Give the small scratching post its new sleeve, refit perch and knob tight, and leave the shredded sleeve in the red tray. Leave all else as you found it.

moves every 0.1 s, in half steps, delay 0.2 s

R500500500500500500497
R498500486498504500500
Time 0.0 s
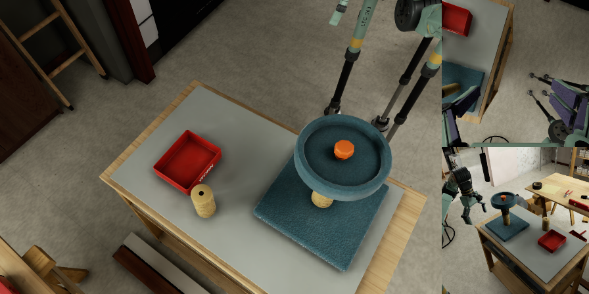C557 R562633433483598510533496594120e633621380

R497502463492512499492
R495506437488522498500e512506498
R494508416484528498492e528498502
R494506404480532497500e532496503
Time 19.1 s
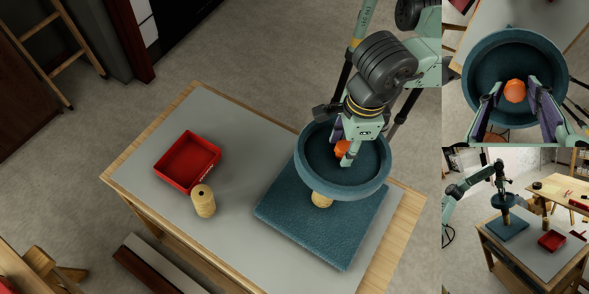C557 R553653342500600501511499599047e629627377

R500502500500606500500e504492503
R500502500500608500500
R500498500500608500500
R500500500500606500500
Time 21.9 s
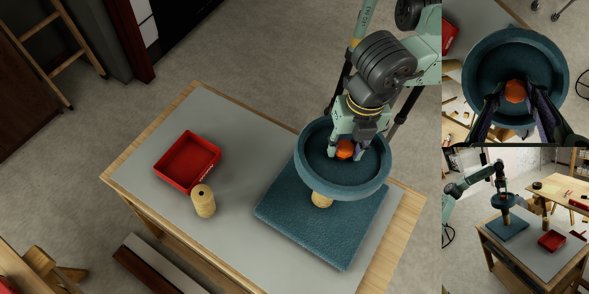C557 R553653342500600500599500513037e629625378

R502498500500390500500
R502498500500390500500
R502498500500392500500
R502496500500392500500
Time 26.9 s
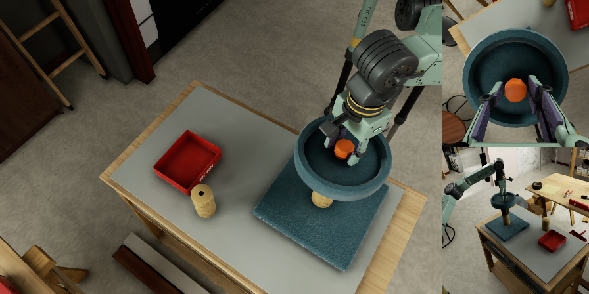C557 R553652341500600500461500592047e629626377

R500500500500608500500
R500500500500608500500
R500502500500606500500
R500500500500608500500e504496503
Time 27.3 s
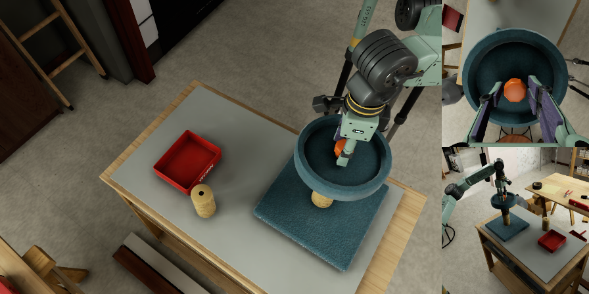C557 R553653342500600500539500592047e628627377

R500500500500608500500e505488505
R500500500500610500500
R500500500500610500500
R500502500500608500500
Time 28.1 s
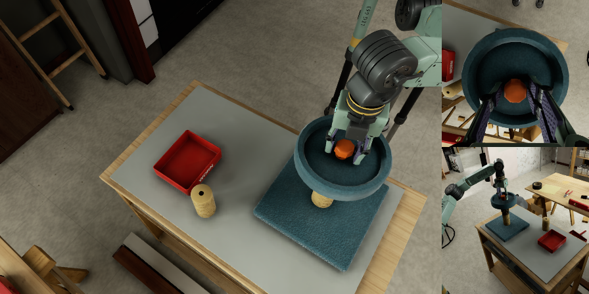C557 R553653341500600500591500458047e629627377

R500500500500528500500
hold
R500500500500500500460
R500500500500500500460
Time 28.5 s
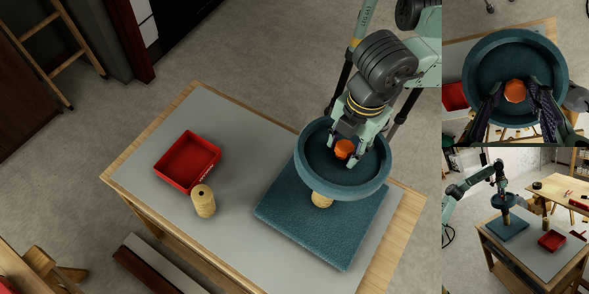C557 R553653342500600500567500426047e629628376

R500500500500500500460
R500500500500500500460
hold
hold
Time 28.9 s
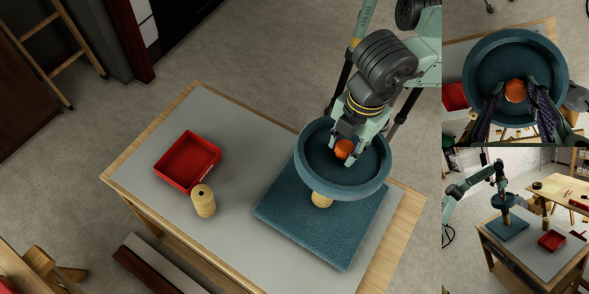C557 R553653342500600500567500425038e629628376

R500500500500494500500
R500500500500458500500e501488504
R500500500500418500500
R500500500500398500500
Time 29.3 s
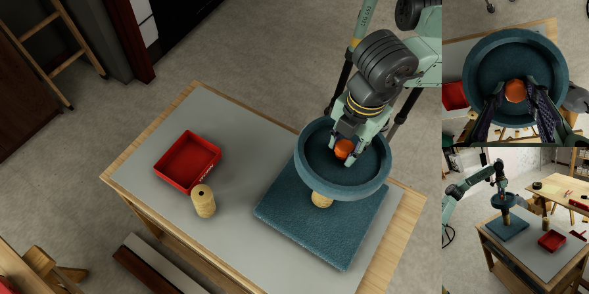C557 R553653342500600500571500429037e629628376

R500500500500392500500
R500500500500390500500
R500498500502394500500
R500498500502394500500
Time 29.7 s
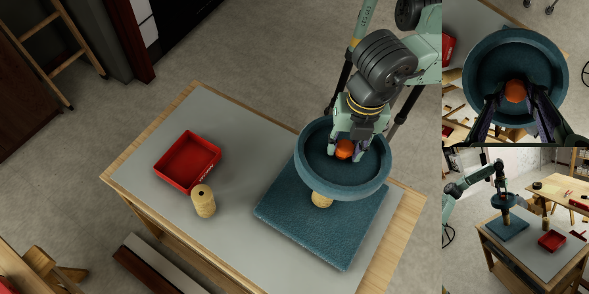C557 R553653342500600500600500497037e629625378

R500498500500392500500
R500498500500390500500
R502498500500392500500
R502498500500390500500
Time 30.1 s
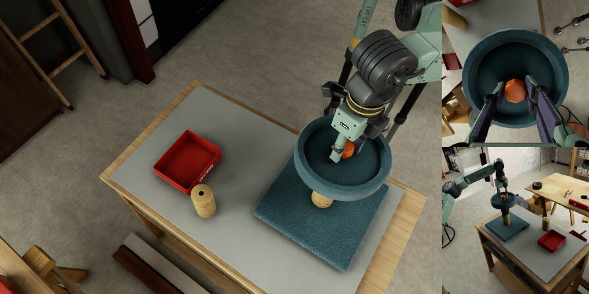C557 R553653342500600500572500569037e630622379

R502498500500392500500
R500498500500394500500
R500498500500392500500
R500496500500390500500e499494504
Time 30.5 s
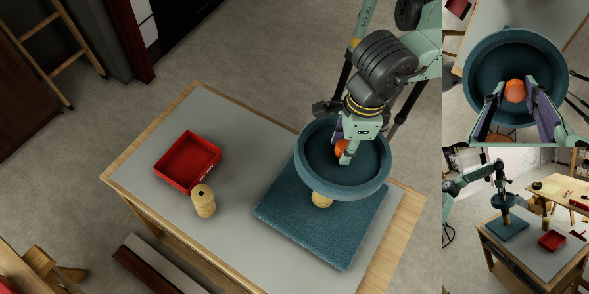C557 R553653341500600500500500600037e630619381

R502496500500392500500
R500496500500392500500e500498502
R500496500500392500500e498504498
R500496502500392500500
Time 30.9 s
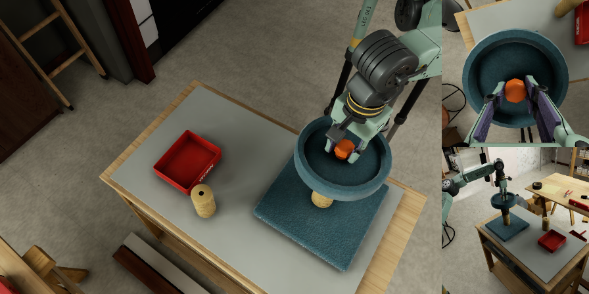C557 R553653341500600500427500569037e630616382

R500496502500392500500e500500500
R500496500500392500500
R500496500500392500500e500496502
R500496500500392500500e498506498
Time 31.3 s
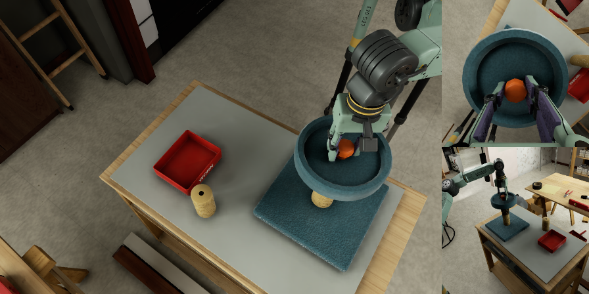C557 R553653341500600500400500495037e630617382

R500494500500390500500
R500494500500392500500e500498502
R500494500500390500500e498502498
R500494500500392500500
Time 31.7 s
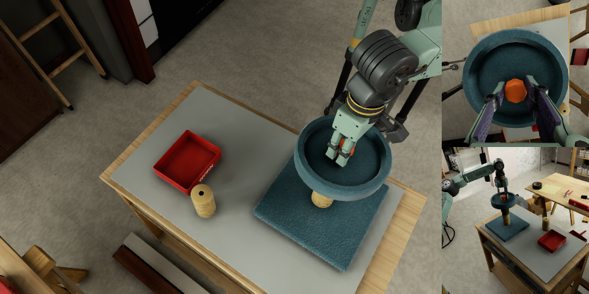C557 R553653341500600500434500425037e630617382

R500494500500398500500
R500494500500432500500
R500494500500474500500
hold
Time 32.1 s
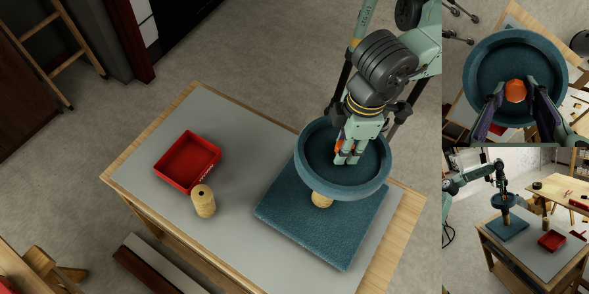C557 R553653342500600500507500400037e630615383

hold
R500500500
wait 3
R500500500500500500510
hold
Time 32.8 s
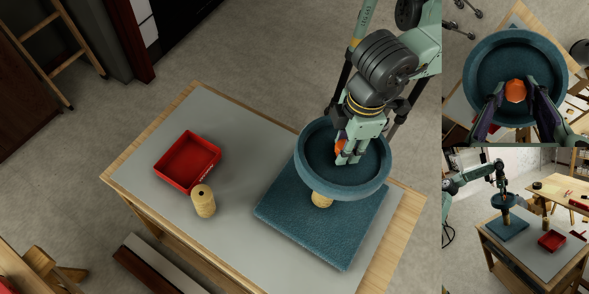C557 R553653342500600500509500400037e630615383

hold
hold
R500498500500514500500
R500496500500554500500
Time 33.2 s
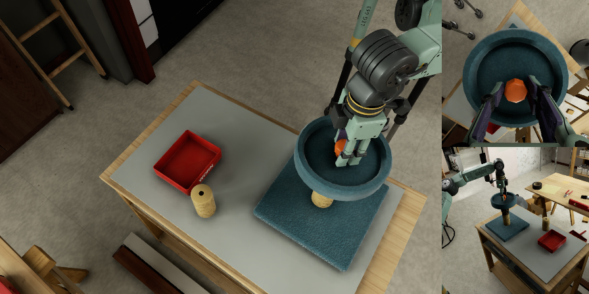C557 R553653342500600500509500400047e630615383

R500496500500592500500
R500500500500608500500
R500500500500612500500
R500502500500612500500
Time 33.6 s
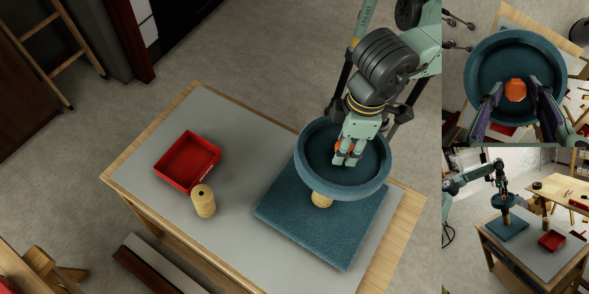C557 R553652341500600500463500407047e630617381

R500500500500612500500
R500502500500614500500
R500500500500610500500
R500500500500612500500
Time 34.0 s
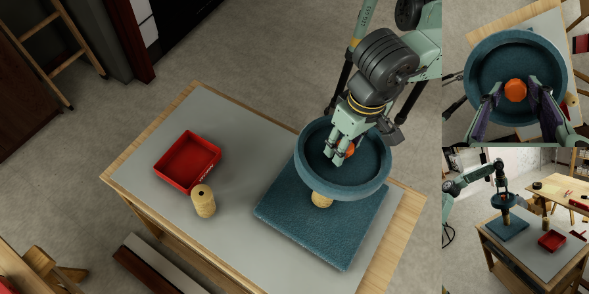C557 R553652342500600500410500456047e630620380

R500502500500608500500
R500502500500612500500
R500500500500612500500
R498500500500612500500
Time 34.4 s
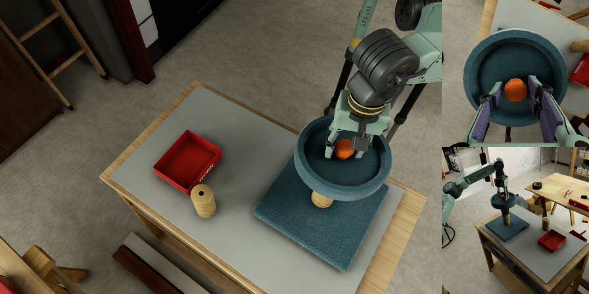C557 R553652341500600500407500536047e629623378

R500500500500612500500
R500502500500612500500
R500502500500610500500
R500500500500612500500e504496503
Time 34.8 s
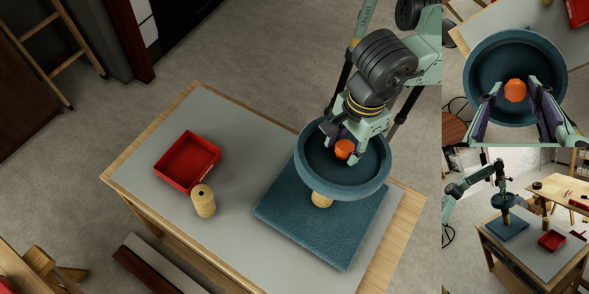C557 R553652341500600500473500596047e628627377

R500500500500612500500
R500500500500612500500
R500502500500610500500
R500500500500612500500e504494503
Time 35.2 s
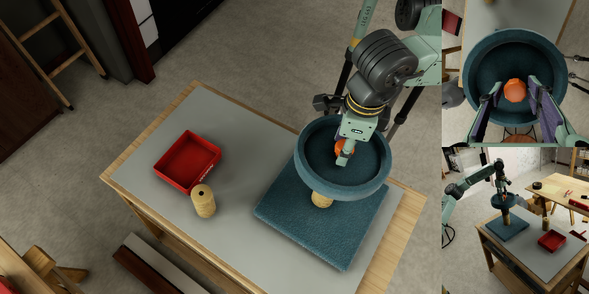C557 R553652342500600500544500590047e628627377

R500500500500612500500
R500500500500610500500
R500502500500610500500
R500502500500608500500e504492503
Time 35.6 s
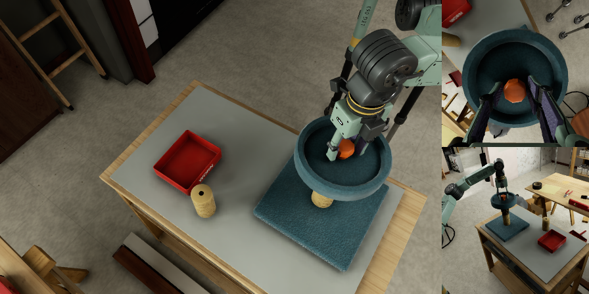C557 R553653342500600500596500528047e629627377

R500500500500610500500
R500500500500610500500
R500502500500596500500
R500500500500558500500
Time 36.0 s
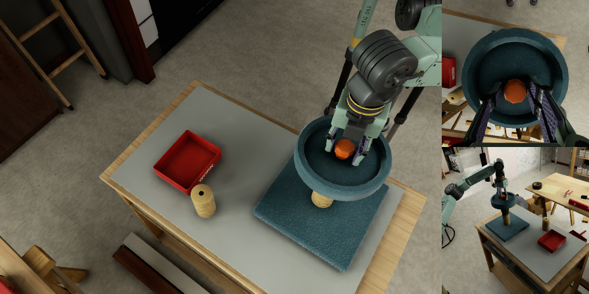C557 R553653342500600500586500448047e629627377

hold
hold
R500500500500500500460
R500500500500500500460
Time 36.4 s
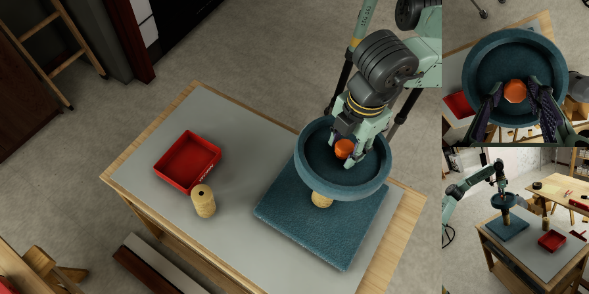C557 R553653342500600500554500416047e628629376

R500500500500500500460
R500500500500500500460
R500500500500500500490
R500500500500500500490
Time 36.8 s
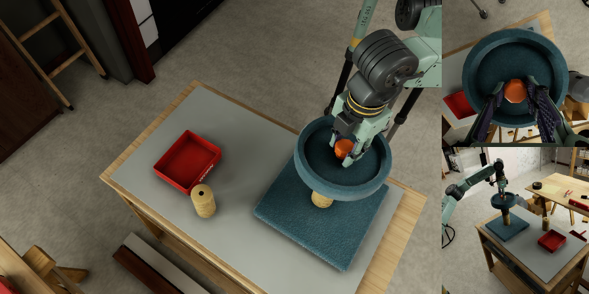C557 R553653342500600500554500416038e628629376

R500500500500500500490
hold
R500500500500486500500
R500500500500448500500
